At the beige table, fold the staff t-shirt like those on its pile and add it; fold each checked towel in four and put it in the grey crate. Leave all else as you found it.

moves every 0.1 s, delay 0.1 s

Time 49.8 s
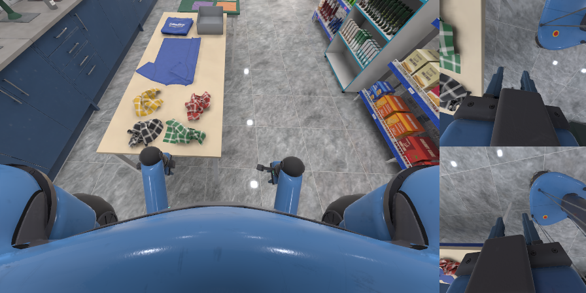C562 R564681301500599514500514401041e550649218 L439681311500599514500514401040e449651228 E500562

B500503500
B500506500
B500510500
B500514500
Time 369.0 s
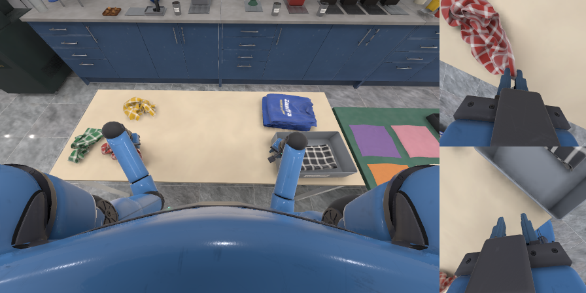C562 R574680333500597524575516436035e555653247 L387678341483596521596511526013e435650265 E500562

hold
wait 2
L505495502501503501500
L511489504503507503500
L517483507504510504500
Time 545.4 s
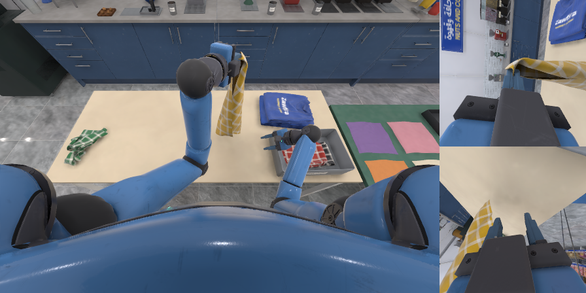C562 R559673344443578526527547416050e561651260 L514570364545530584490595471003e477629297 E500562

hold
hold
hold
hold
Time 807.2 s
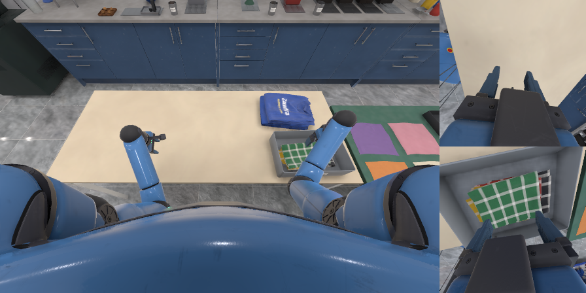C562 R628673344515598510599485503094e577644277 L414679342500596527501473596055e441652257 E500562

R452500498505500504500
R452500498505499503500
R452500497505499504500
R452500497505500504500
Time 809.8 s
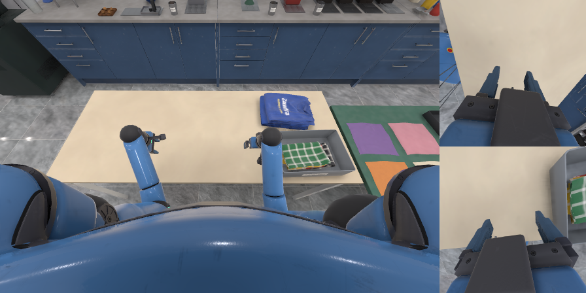C562 R546673340497594534600502503094e554653248 L414679342500596527501473596055e442652257 E500562

done
